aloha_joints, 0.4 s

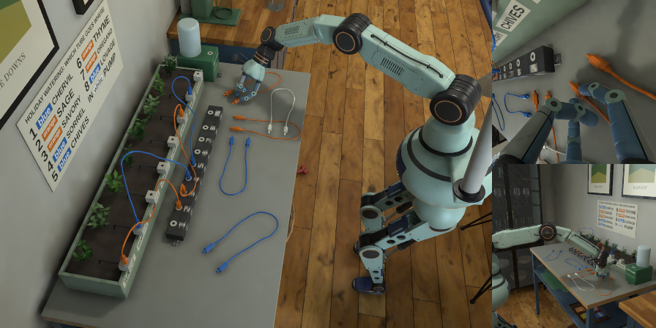R joints 27 65 52 54 58 75, 684 -189 852, 44 49 -75, -51 -56 -66, 25, tips 0 26 109, 15 9 146, -15 8 147. Torso joints 275. Base. Camera 417 1136 2072, 11 -63 -77, -98 -18 1
[0.476, 1.129, 0.906, 0.938, 1.010, 1.306, 0.17, 0.000, 0.026, 0.109, 0.015, 0.009, 0.146, -0.015, 0.008, 0.147, 0.275, 0.000, 0.000, 0.000]

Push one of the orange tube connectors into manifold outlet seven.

[0.476, 1.139, 0.904, 0.943, 1.004, 1.298, 0.17, 0.000, 0.026, 0.109, 0.015, 0.009, 0.146, -0.015, 0.008, 0.146, 0.275, 0.000, 0.000, 0.000]
